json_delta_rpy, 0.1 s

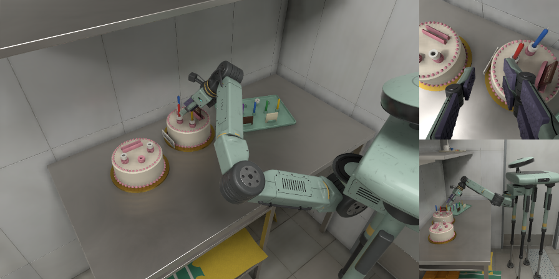R 829 54 226, 64 15 -75, 23 -97 0, 39. Base. Camera 174 712 897, 48 -57 -67, -77 -64 0

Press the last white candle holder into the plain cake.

{"arm": {"position": {"x": -4.7, "y": -23.4, "z": -1.6}, "rotation": {"roll": 0.0, "pitch": 0.0, "yaw": -1.9}}}
